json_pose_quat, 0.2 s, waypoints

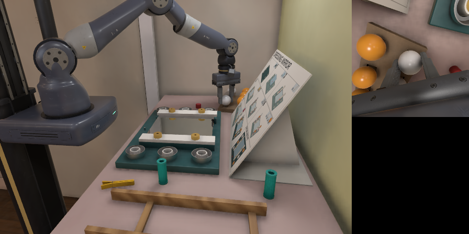R 575 349 45, 1 0 -100, -87 -49 0, 42. Base. Camera 558 -658 375, -19 91 -37, 98 18 -5
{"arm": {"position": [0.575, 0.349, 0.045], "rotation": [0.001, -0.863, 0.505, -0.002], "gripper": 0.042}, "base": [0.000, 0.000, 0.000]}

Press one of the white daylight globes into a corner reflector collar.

{"arm": {"position": [0.575, 0.350, 0.068], "gripper": 0.032}}
